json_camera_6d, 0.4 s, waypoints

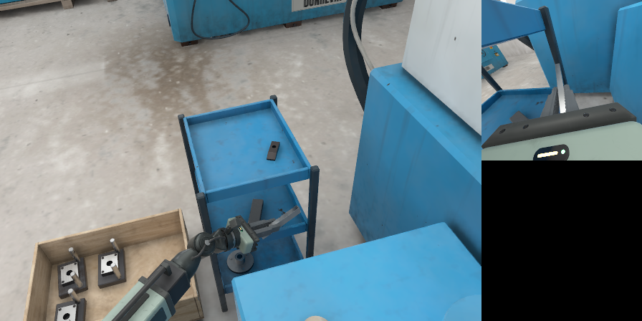R 104 203 1278, 84 -15 53, 51 57 -65, 14. Camera 1516, -8 -74 -67
{"arm": {"position": [0.104, 0.203, 1.278], "rotation": [0.204, -0.811, -0.548, 0.507, 0.567, -0.650], "gripper": 0.014}}

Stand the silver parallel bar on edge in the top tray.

{"arm": {"position": [0.096, 0.132, 1.214], "rotation": [0.207, -0.812, -0.546, 0.507, 0.566, -0.650], "gripper": 0.000}}
